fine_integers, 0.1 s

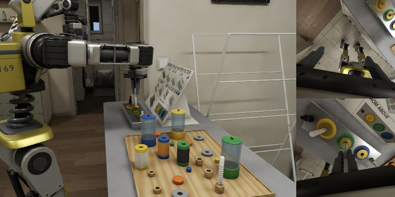R 511 -74 140, 0 0 -100, 30 -95 0, 11. L 320 180 361, 0 0 -100, 0 -100 0, 110. Base. Camera -294 -958 414, 69 68 -25, 70 -71 0
51094,-7411,14036,31018,4789,-32,1096,32013,17971,36089,31413,6,-1,11000,0,0,0

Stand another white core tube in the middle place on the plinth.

51092,-7393,12879,31021,4791,-13,694,32055,17961,36085,31414,8,-2,11000,-1,-1,0
